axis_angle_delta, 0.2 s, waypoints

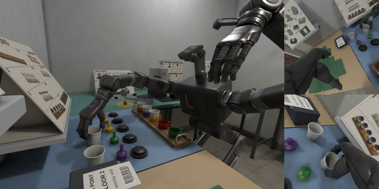R 786 -36 51, 0 0 -100, 94 34 0, 53, tips 15 11 125, 24 79 126, 6 78 126, -10 40 66, -21 39 59. L 516 301 303, 0 -1 -100, -100 0 0, 96, tips 15 12 123, 21 -106 124, 4 -106 125, -13 -107 122, -28 -104 102. Base. Camera 914 475 327, -56 -80 -21, -82 57 3

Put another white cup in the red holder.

right position: 0.0 0.0 0.0; gripper: 4.4; thumb: 0.0 0.4 0.0; index: 0.0 -0.6 0.0; middle: 0.0 -0.6 0.0; ring: 0.0 0.0 0.0; little: 0.0 0.0 0.0
left position: 0.0 0.0 0.0
base: 0.0 0.0 0.0
